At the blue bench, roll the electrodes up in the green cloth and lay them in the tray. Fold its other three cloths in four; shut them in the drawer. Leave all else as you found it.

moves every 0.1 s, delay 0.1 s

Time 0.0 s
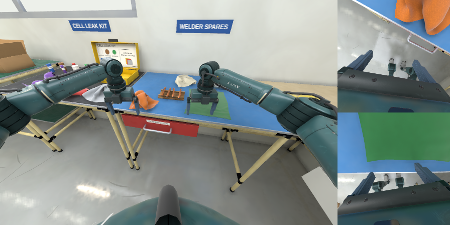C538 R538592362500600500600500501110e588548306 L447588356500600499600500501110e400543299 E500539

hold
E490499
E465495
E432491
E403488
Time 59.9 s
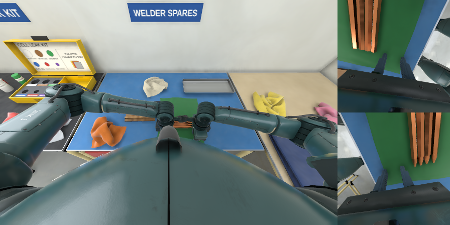C554 R533637309500600500500500600035e604575286 L497637310500600500500500400037e424564307 E500554

hold
L500501500
R500502500500500500493 L500502501500499500494
R500502501
R500502502500500500490 L500502503500500500490
R500502504 L500502504
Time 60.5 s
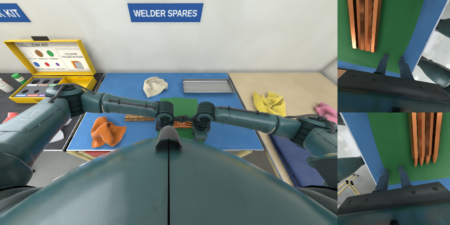C554 R533637309500600500500500600024e604575286 L497638311500600500500500400025e424564307 E500554

R500502505500500500490 L500502505500500500490
R500502505501500500490 L500502505501500500490
R501502504501500500495 L500502504501500500494
R501502504 L500502504
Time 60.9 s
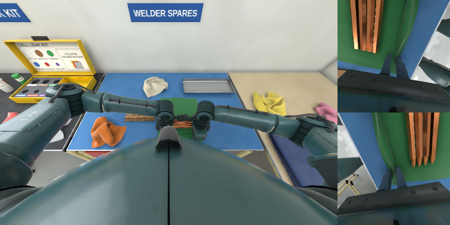C554 R532637311500600500500500600011e604575287 L497638312500600500500500400011e424564307 E500554

R501502504500500500496 L500502505500500500497
R501502504 L500502505
R500502504500500500495 L499502505501500500495
R500502504 L499502505
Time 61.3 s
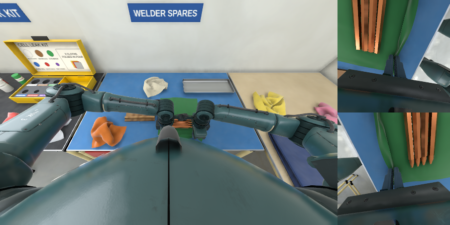C554 R532637312500600500499500600002e603575287 L497638313500600499500499400003e424564308 E500554

R500502504 L499502505
hold
hold
hold
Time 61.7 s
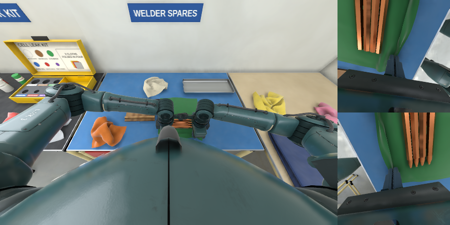C554 R532637312500600499499501600002e603575287 L497638313500600500500500400002e424564308 E500554

R501498502500500500500 L500498502499500500500
R501494503498500500500 L500494502498500500500
R500490503496500500500 L500489502497500500500
R499486503495500500500 L499486502495500500500
R500485504493500500500 L500486504493500500500
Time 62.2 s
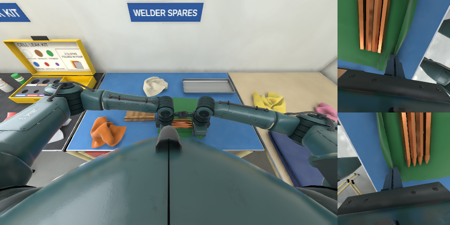C554 R533635313500600497499503600002e603574288 L497635314500600497500497400002e424563308 E500554

R500487506491500500500 L500487506491500500500
R500489508490500500500 L500489507490500500500
R500491508490500500500 L500490508490500500500
R500493509490500500500 L500493509490500500500
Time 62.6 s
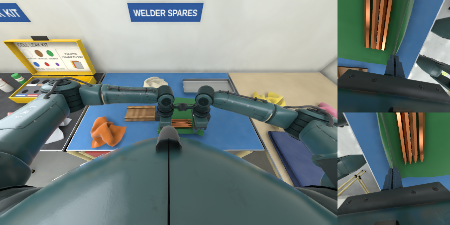C554 R532629316500598483499517598002e600572292 L497629316501599483500483401002e425561309 E500554

R500495510490500500500 L500495510490500501500
R500496510491500500500 L500496510490500501500
R500497510491500500500 L500496510491500500500
R500498510490500500500 L500497510491500500500
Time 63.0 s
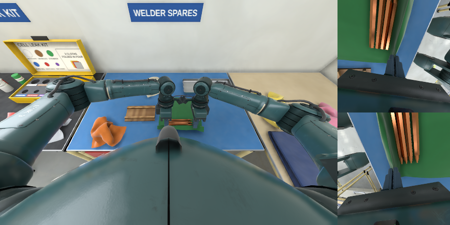C554 R533627319500596470499530596002e596571295 L497627320500596471500471404002e428561309 E500554

R500498510490500500500 L500499511490500500500
R500499511491500500500 L500500511490500500500
R500501511491500500500 L500501510490500500500
R500502510492500500500 L500502509491500500500
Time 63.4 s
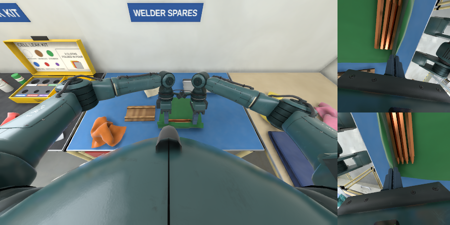C554 R532626324500590457499543590002e590571299 L496626325500590457500457410002e434561310 E500554

R500503508493500500500 L500503508493500500500
R500503506494500500500e489496507 L500503507495500500500
R500502504496500499500e492494506 L500502505496500500500
Re496496503
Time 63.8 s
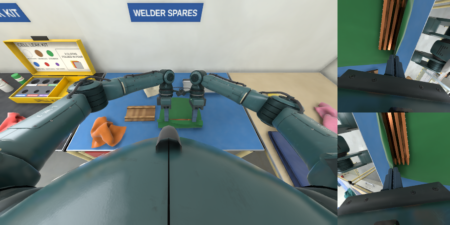C554 R532627327500585447499553585002e584570302 L496627328501585447500447415002e441563310 E500554

hold
hold
hold
R501502504496500500500 L500502504496500501500
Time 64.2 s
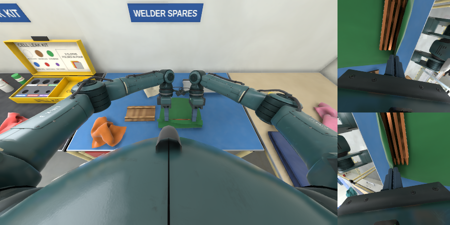C554 R532627328501584446500554584002e583569303 L497627329501584446500446416002e442563310 E500554

R500504507492500500500e482496509 L500503508492500501500
R500505508490500500500e477494511 L500505509491501500500
R500505508491500500500e475496509 L500505507491500500500
R500505508491500500500 L500504505493500500500
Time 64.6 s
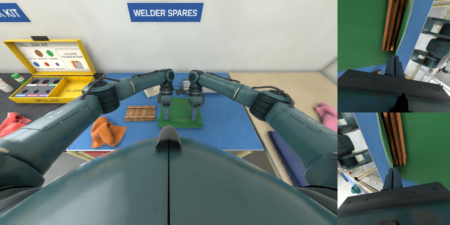C554 R532628330501578438500562578002e576568306 L496628331500578438500438422002e451563309 E500554

R500506506492500500500 L500503503496500500500
R500504503495500500500
L499500500
hold
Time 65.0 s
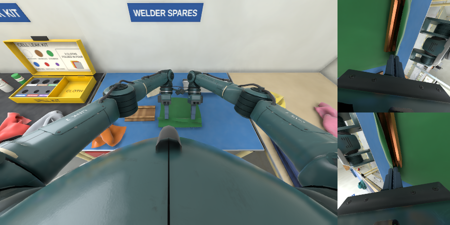C554 R532630333500571430500570571002e565568308 L497630333501574433500433426002e465563306 E500554

hold
hold
R500500500499500500500
R500500500499500500510 L500500500500500500510
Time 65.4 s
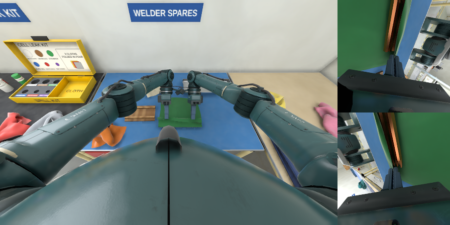C554 R532631333500571430500570571002e565568308 L496629333500574433500433426002e464563307 E500554

R500499499 L500499499
R500497497500500500516 L500498497500500500520
R500497496 L500497497
R500497497 L500497496
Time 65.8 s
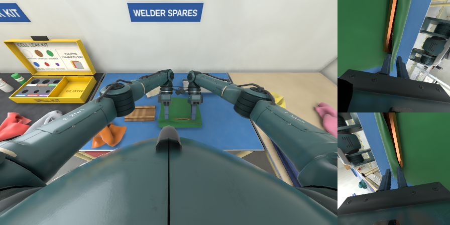C554 R532630332500571429500571571021e566568308 L497629332500574433500433426021e461564308 E500554

R500497498 L500497497
hold
hold
hold
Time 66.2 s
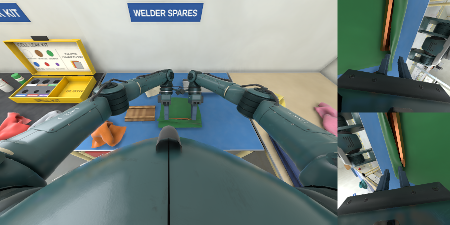C554 R533629331500571429500571571024e568568308 L497628331500574433500433426024e457564308 E500554

hold
hold
R500496502504501499504 L500499500501500500500
R500492504507502498513 L500497500503500500500
R501487506511503498500 L500495501505500500500
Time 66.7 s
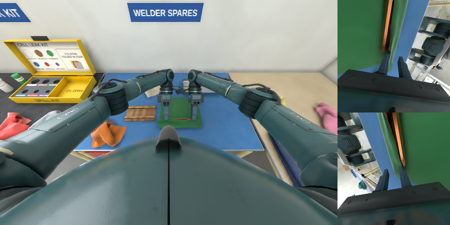C554 R533628332500573432501568573032e569568308 L497628331500575434500434425024e457564308 E500554

R501485507514504497506 L499494501506500500503
R501487506513507496500 L499493501507500500500
R500492504511510495505 L499493501507500500500e480492504
R499496502509512495500 L499494501507500500500
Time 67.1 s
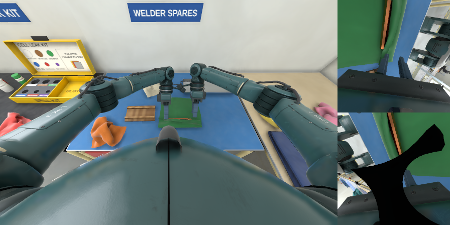C554 R533622334499585448513552585047e581564306 L496625332500582442500442418027e446561311 E500554

R498498500508513494505 L499494501507500500500
R497499499507514494500e512495497 L499494501507500500500
R497499498507514495505 L498494501507500500503
R497498498507514495500 L498495501507500500500
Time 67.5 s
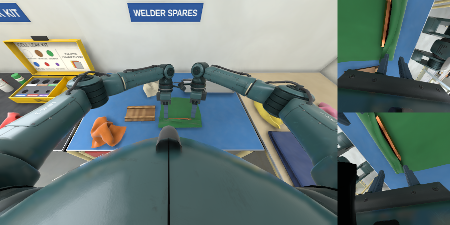C554 R532622334497591459534540585057e587562305 L496622332500587451500451413030e440559311 E500554

R496498497507514494505 L498496502507500500500
R495499497507514494500 L497496502507500500500
R495500497507514495505 L495495503507500500500
R495500497507514495500 L493495503507500499500
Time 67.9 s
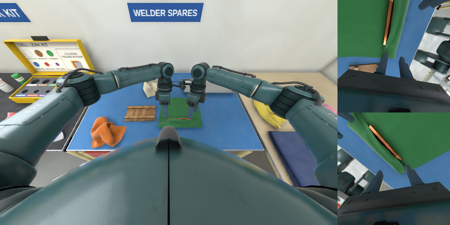C554 R530621333498595468552528580066e590562303 L495621333500592460500460408030e436557312 E500554

R495499497507514495503 L493495504507500499503
R495500498506514495500 L492495504507500500500
R495501498506515495503 L490496505507500500500
R494501497505515496500 L489496505507500500500
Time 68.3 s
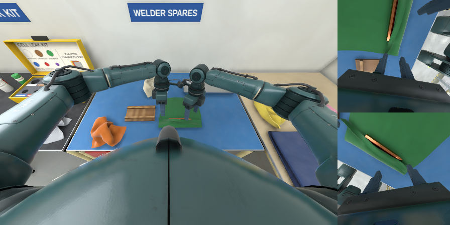C554 R528621332499598478570516570073e591562302 L491618334500595470500470405033e429555311 E500554

R492501497504516498500 L488496506507500500500
R491502498504516499500 L487496507507500500500e484491498
R491503498504516499504 L485496507507500500500
R490503498504516498500 L484496508507500500500
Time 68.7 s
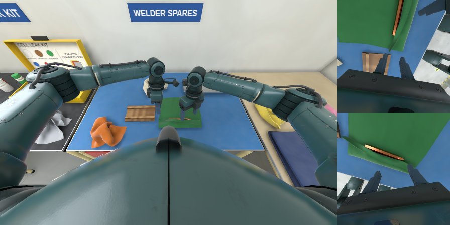C554 R525622331498599486585509552077e591563302 L486617337500598480500480402033e423552311 E500554

R489503498504516498503 L484496508507500500500
R488503497504516499500 L483496508507500500500
R487504497504516499500e493502502 L482496508507500500503
R486505498504516498500 L482497509507500500500
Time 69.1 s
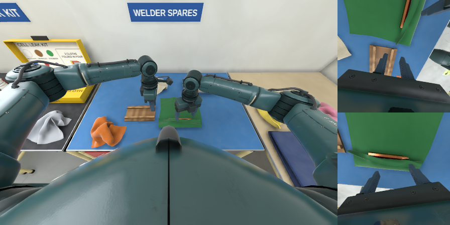C554 R520623330498600492595504530080e590565302 L479615340500600491500491400035e415550309 E500554

R487505498504516498504 L482497509507500500500
R488506497503515499500 L482497508507500500500
R490504498503512499500 L484497507506500500500
R491503499502509499500 L488498506504500500500
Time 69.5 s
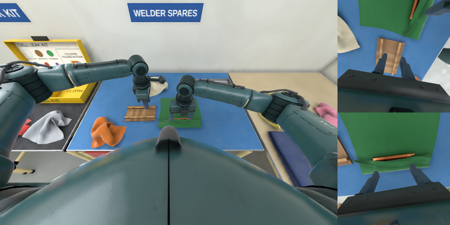C554 R514625329499600498600501508084e586567303 L471614344500600501500501400036e408548306 E500554

R494503499502506499500 L491499505503500500500
R497502500501504500500
hold
R500500500500500500500
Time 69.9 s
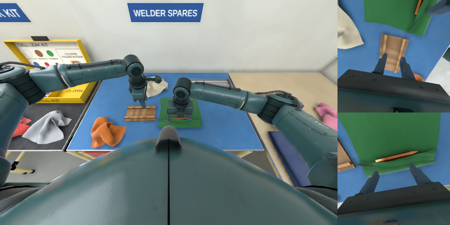C554 R512626329500600500600500500084e583569303 L468613345500600505500505400036e405548304 E500554

hold
R500500499
R500503495
R501506490
R501509490
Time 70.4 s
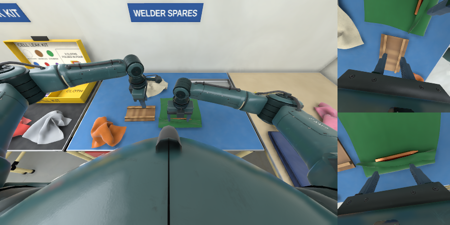C554 R512627328500600500600500500084e583569303 L468613345500600505500505400036e405548304 E500554

R501510493
R501511496
R500511500
R500507506
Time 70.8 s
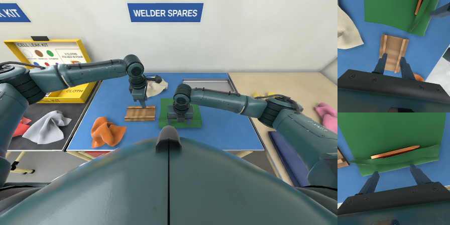C554 R513631324500600500600500501084e584572301 L468613345500600505500505400036e405548304 E500554

R500503510
R500500512
R499500513
R500500513
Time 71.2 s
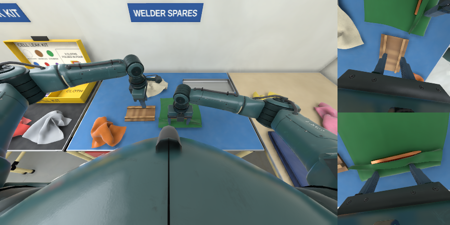C554 R513633329500600500600500500084e582572302 L468613345500600505500505400036e405548304 E500554

R500500512
R500500512
R500500513
R500501512
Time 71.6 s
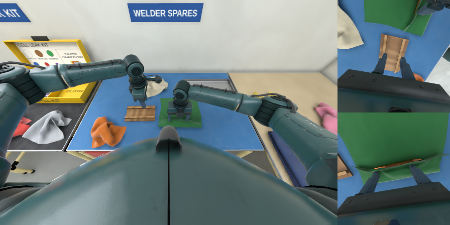C554 R512633334500600500600500500084e581571303 L468613345500600505500505400036e405548304 E500554

R500503511
R500505511
R500505511
R500505507
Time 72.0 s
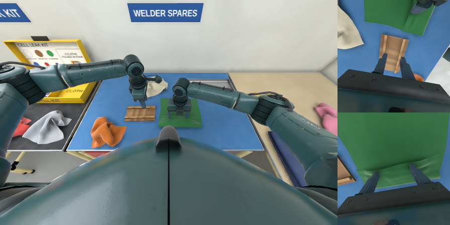C554 R512634338500600500600500501084e579571304 L468613346500600505500505400036e405548304 E500554

hold
hold
hold
hold
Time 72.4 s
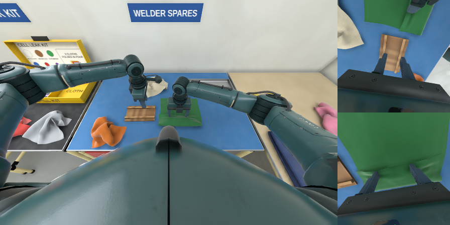C554 R512634341500600500600500501084e578571304 L468613346500600505500505400036e405548304 E500554

hold
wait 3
R501493499500498500490e502494503 L501499500
R501483500500494500490e503489505 L503498500
R501475503500490500490e504486505 L506497501
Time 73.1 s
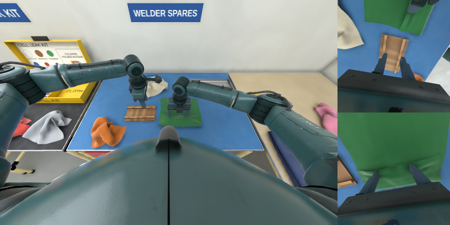C554 R512633340500600500600500502078e578570304 L468613345500600505500505400036e405548304 E500554

R502473503500487500488e504485505 L508496501499499500500
R505475504500485500500 L508495501
R508479504500484500496 L508495500
R510482504500484500500 L508495500
